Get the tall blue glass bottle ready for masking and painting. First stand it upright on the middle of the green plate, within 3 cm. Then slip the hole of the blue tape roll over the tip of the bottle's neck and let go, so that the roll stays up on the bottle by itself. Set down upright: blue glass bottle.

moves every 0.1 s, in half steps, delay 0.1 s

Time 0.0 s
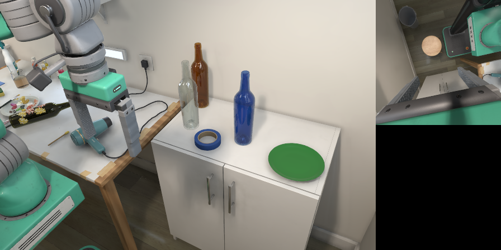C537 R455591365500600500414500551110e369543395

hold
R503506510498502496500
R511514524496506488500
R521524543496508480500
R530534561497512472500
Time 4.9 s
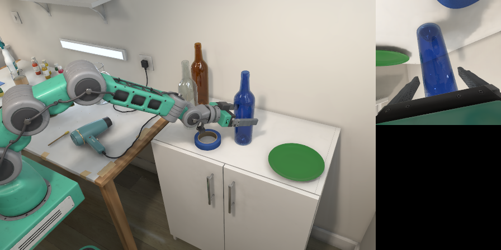C537 R545671493582538543454500589110e423589429

hold
R500500500500500500460
R500500500500500500460
R500500500500500500460
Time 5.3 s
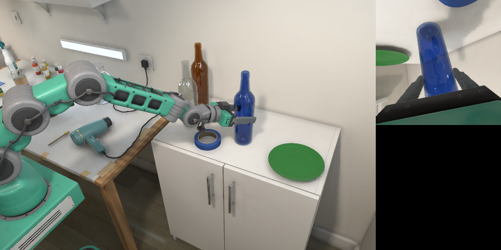C537 R545671493582538543454500589080e423589429

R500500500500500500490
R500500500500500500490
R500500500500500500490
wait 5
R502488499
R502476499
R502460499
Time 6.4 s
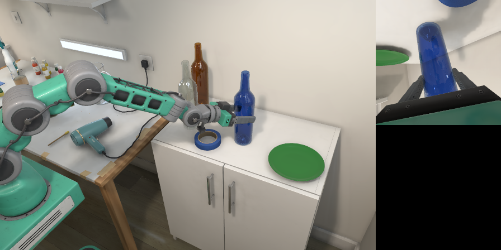C537 R545671493582538543454500589079e423588429

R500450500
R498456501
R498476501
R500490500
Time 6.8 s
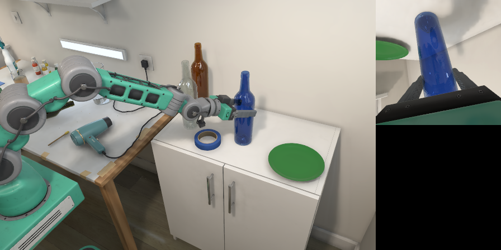C537 R545662493582537543454500589081e421584428

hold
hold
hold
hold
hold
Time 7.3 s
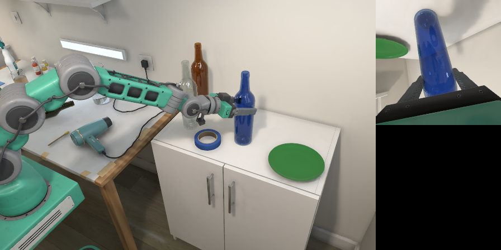C537 R545661493582538543454500589081e421583428

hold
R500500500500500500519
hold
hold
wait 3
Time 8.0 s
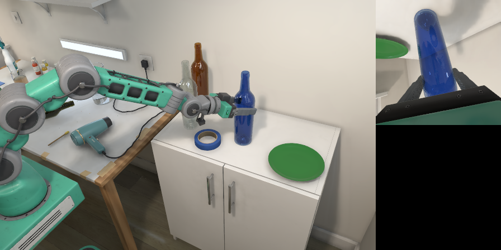C537 R545661493582538543454500589081e421583428

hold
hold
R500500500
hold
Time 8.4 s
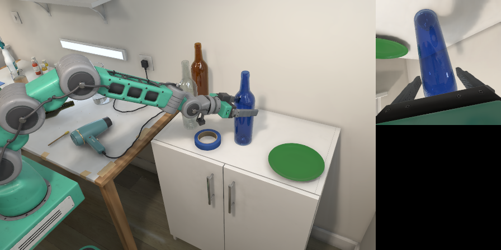C537 R545661493582538543454500589100e421583428

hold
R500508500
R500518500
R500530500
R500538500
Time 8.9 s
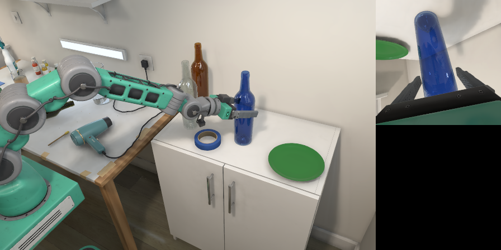C537 R545664493582538543454500589100e422585429

R499536498
R500526500500500500460
R500516500500500500460
R500510500500500500460
